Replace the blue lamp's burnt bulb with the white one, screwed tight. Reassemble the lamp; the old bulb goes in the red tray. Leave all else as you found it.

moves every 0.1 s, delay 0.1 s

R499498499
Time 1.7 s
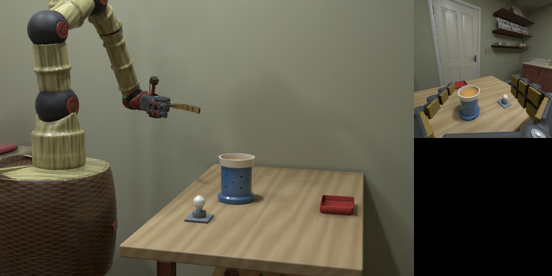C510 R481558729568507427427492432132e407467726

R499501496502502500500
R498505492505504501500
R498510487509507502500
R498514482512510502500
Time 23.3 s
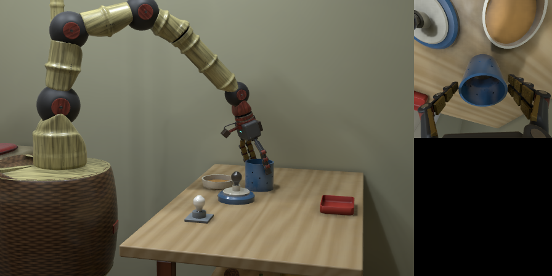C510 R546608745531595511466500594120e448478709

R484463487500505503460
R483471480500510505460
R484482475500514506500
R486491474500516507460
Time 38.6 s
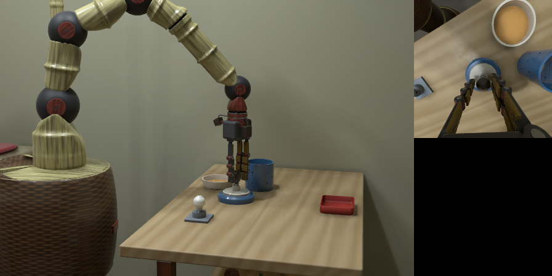C510 R525606708500600500572500569043e447467696

R498499499500555500500
R499498499500555500500
R499498499500556499500
R499498499500556499500
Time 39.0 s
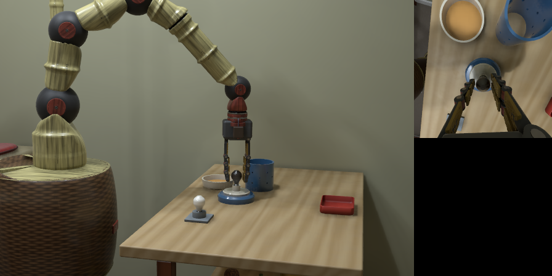C510 R524606709500600500600500494043e447467696

R498498499500555500487
R499498499500555500500
R499499499500552500500
R499499500500532500500
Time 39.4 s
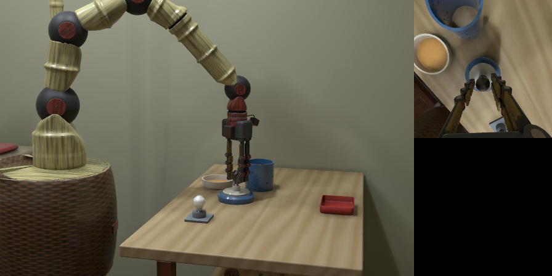C510 R524606709500600500562500422043e447467696

R499498500500511500500
R499498499500502499500
hold
hold
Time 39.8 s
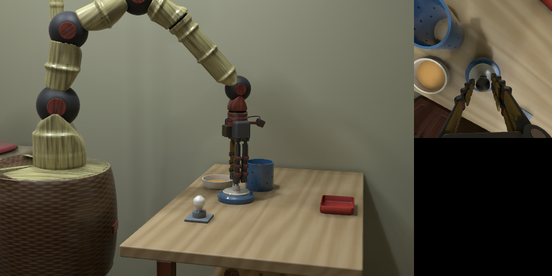C510 R525606709500600500538500407042e447467696

hold
hold
R499498499500477500500
R499498499500454500496
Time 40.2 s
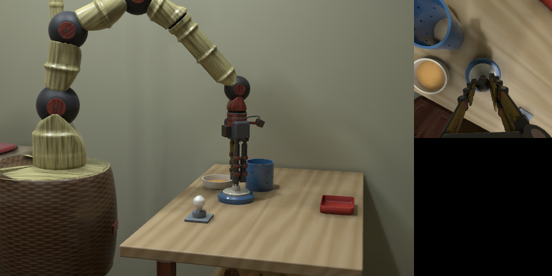C510 R524607709500600500537500407033e447467696

R499498499500445500500
R499498499500445500500
R499498499500444500500
R499498499500444500500
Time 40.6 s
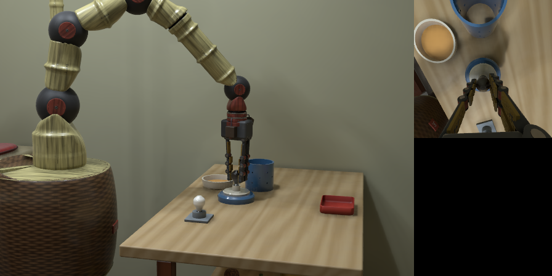C510 R524606709500600500590500457033e447467696

R499498499500445500500
R499498499500445500500
R499498499500445500500
R499498499500445500500
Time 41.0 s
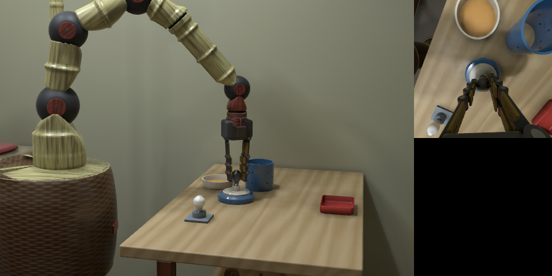C510 R524606709500600500592499538032e447467696

R499498499499445500500
R499498499499444500500
R498498499500444500500
R498498499500445501500
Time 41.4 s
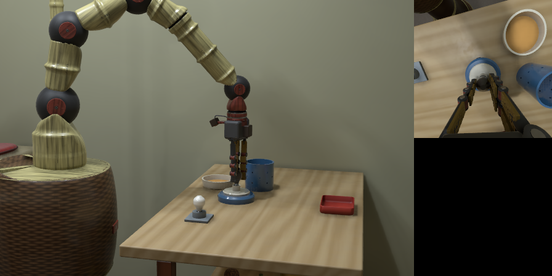C510 R525606709501600500534500594032e447466696

R498498499499445500500
R498498499499444500500
R498498499499445500500
R498498499499445500500
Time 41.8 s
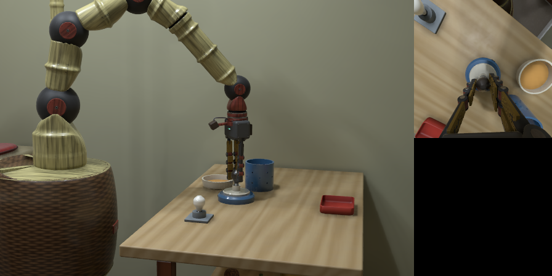C510 R525606709500600501453500589032e447466696

R498498498500444500500
R498498498500444500500
R498498498499445500500
R499498498499445500500
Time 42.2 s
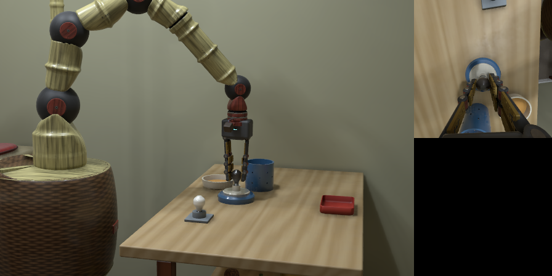C510 R525606709500600501403500525032e447466696

R499498498500445500500
R499498498500445500500
R499498498500445500500
R499498498500444500500
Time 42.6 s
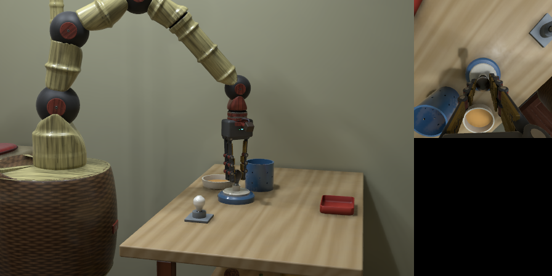C510 R524606709500600500416500446032e447466696

R499498498500444500500
R499498498500448500510
R499498498500467499500
R499498499500486499500
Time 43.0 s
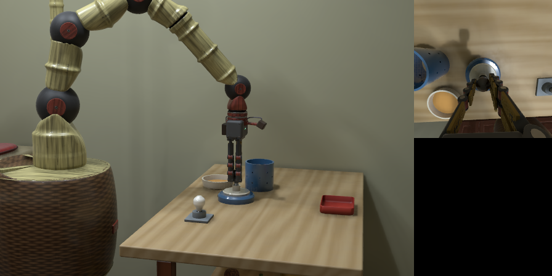C510 R524606709500600500481500402032e447466696

R499498499
hold
hold
R499498499500500500500
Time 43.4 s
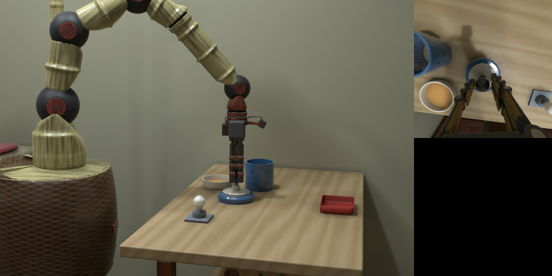C510 R524606708500600500494500400043e447466696

R499498499
hold
hold
R499498499500523500500
R499498499500546500500
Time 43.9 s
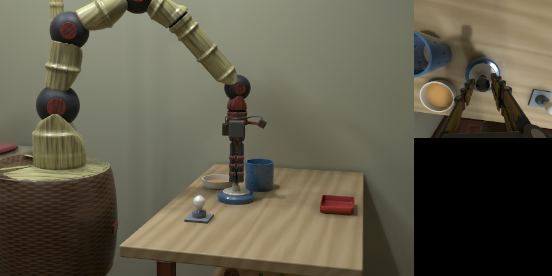C510 R524606709500600500490500401043e447466696

R499498499500555500500
R498499499500556500500
R498499499500556500500
R499498499500555500500
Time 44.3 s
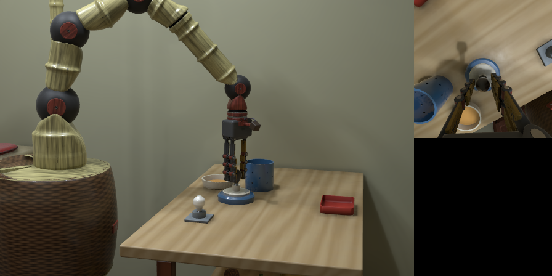C510 R524606709500600500420500439043e447466696

R499498499500555499500
R499498499500556499500
R499499500500556500500
R499498500500555500500
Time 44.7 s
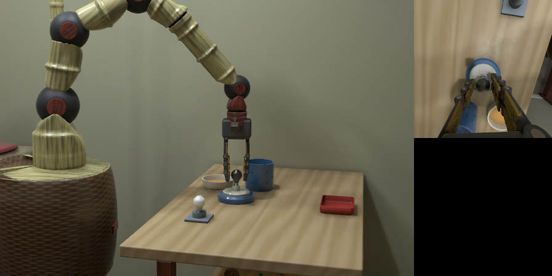C510 R524606709500600500402500518043e447466696

R499499499500555500500
R499498499500556500500
R498498499500556500500
R498498499500555500500
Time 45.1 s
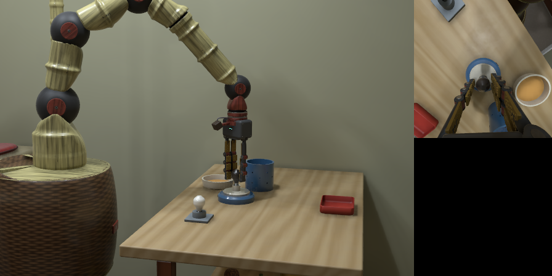C510 R525606709500600500439500579043e447466696

R499498499501555500500
R499498499501556499500
R499499499500556499500
R498499499500555500500
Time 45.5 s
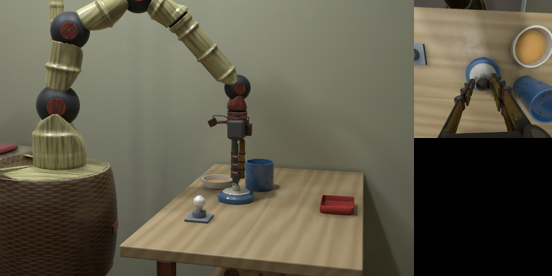C510 R524606709500600500528500596043e447466696

R499498499500555500500
R499498499500555500500
R499498499500556500500
R499498499500556500500
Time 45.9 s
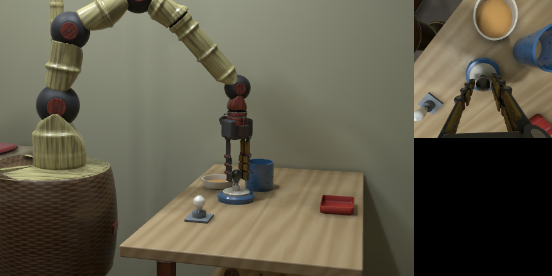C510 R524606709500600500590500544043e447466696

R499498499500555500500
R499499500500555499500
R499499500500556499500
R498498499500556500487
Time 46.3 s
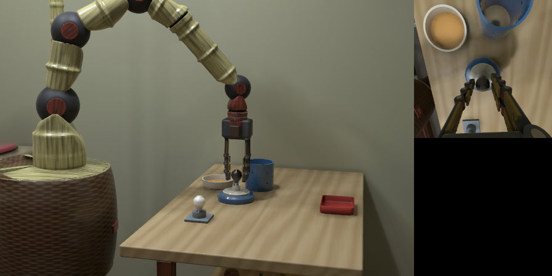C510 R525606709500600500596500473043e448466696

R499498499501555500500
R499498499500551499500
R499498499500532499500
R499498500500512500500
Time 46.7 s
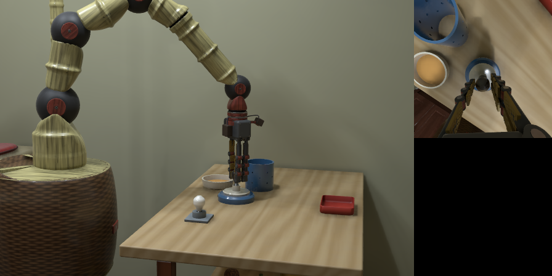C510 R524606709500600500541500409038e447466696

R499498499
hold
hold
R499498499500499499496
hold
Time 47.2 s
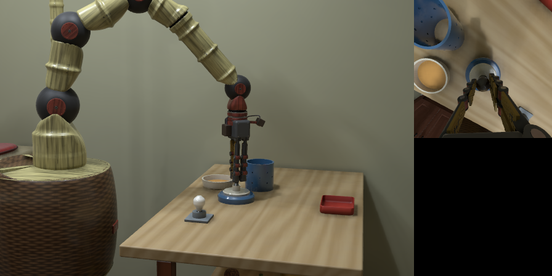C510 R524606709500600500537500407033e448466696

R499498499500500500500
hold
hold
R499498499500479500500
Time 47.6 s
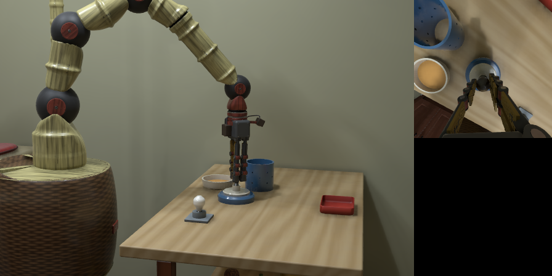C510 R524606709500600500537500407032e447466696

R499498499500457500500
R499498499500449500500
R499498499500449500500
R499498499500449500500
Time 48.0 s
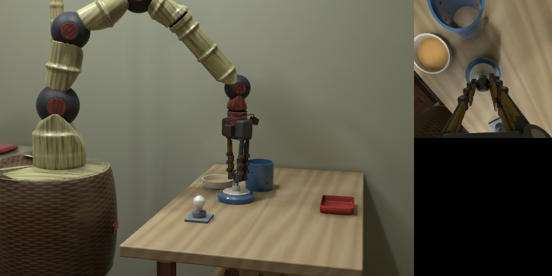C510 R524606709500600500578500437032e447466696

R499498499500448500500
R499498499500448500500
R499498499500449500500
R499498499500449500500
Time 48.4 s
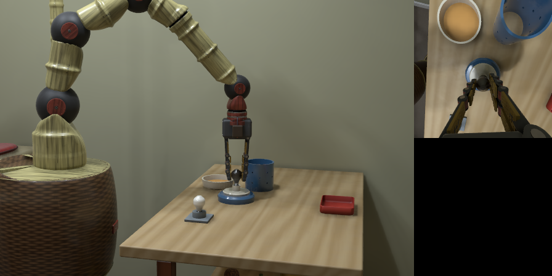C510 R524606709500600500600500499032e447465696

R499498499500449500500
R499498499500448500500
R499498499500448500500
R499498499500449500500
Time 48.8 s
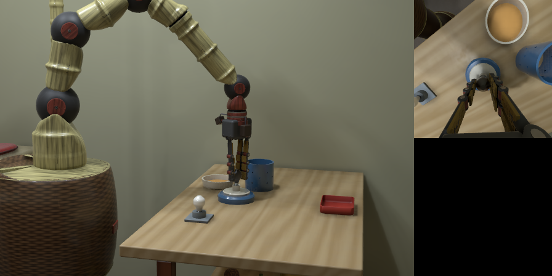C510 R524606709500600500572500569032e447465696

R498498499500449500500
R498498499500448500500
R498498499499448500500
R498498499499449500500
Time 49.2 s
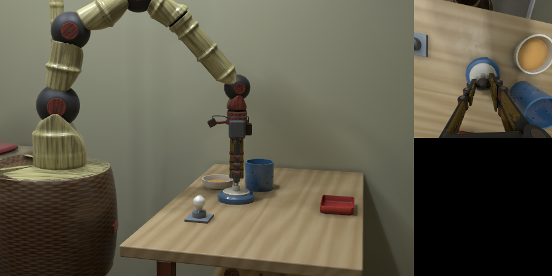C510 R525606709500600501494499600032e447465696

R498498499499449500500
R498498499499449500500
R498498499499448500500
R498498499500448500500
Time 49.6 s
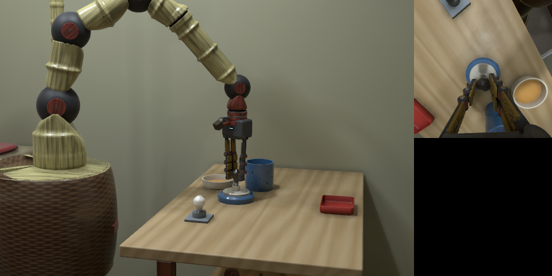C510 R525605709500600500426500567032e447465696

R498498498500452500500
R499497499500469500500
R499496499499487500500
R499496499
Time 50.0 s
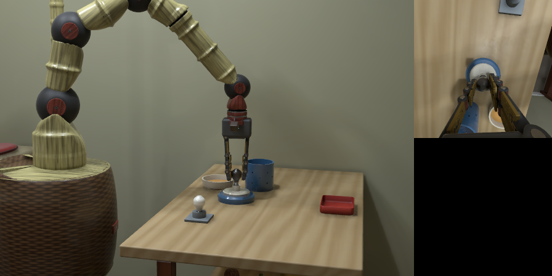C510 R524605709500600500400500509032e447465696

R499497499500499500500
hold
hold
R499493499
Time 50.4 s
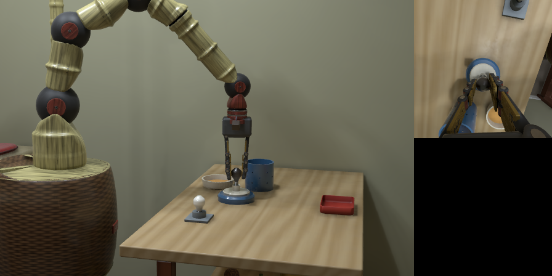C510 R524604709500600500400500505032e447465696

R500486499500501500500
R504478497501504499500
R510475495502507498500
R519482492503511497500
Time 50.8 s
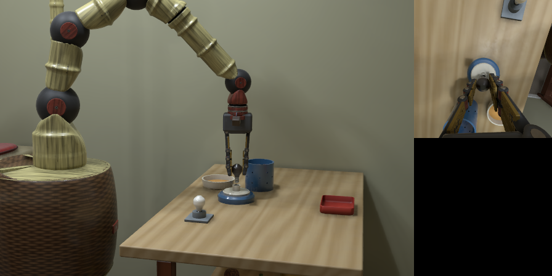C510 R525600708500600500400500508032e445463696

R525494490504515496500
R528501489504517496500
R528501489504517495500
R527500490504517495500
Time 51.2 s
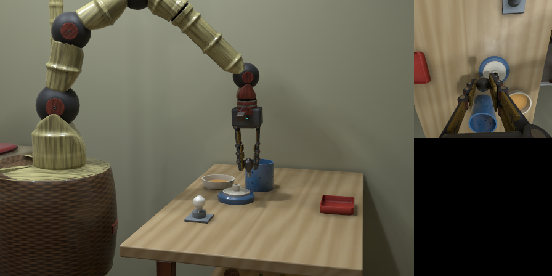C510 R536596705505600505404504528032e448464693

R526500490504516494500
R527500489504516494500
R527501489504517495500
R527501489504517495500
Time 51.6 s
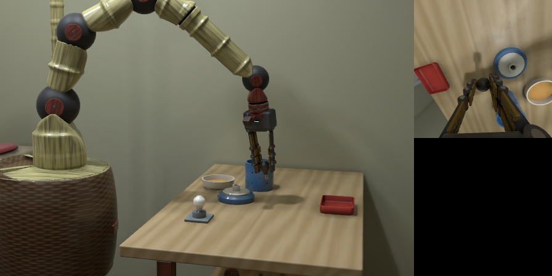C510 R548597701514599508414508551032e453467690

R527501489504517495500
R527501489503516495500
R526501490503516495500
R527500490504517495500
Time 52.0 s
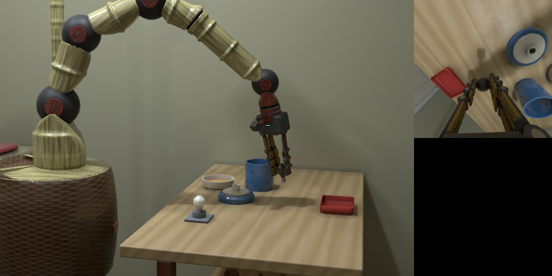C510 R560599697522597509431509571032e458471688

R527500489504517495500
R528500488504517495500
R527501489504516495500
R527501490504516494500
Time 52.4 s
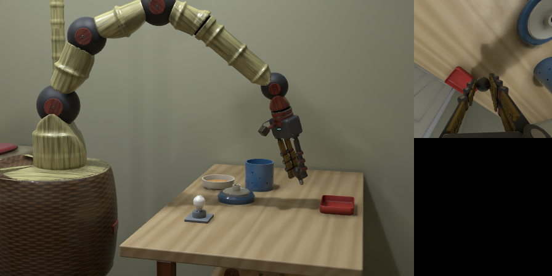C510 R573599692531595508452508587032e463476687

R526501490504517494500
R526500489504517495500
R527500489503517495500
R527500489503516495500
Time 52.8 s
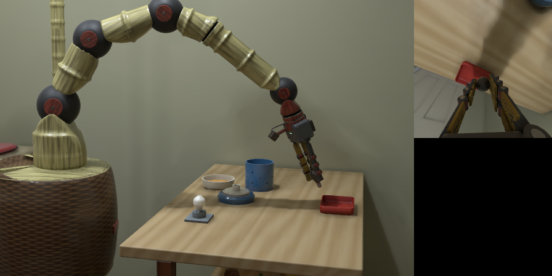C510 R585601688539592505475505597032e469481686

R525501490504515495500
R519500491503512496500
R512499493502509497500
R505498497
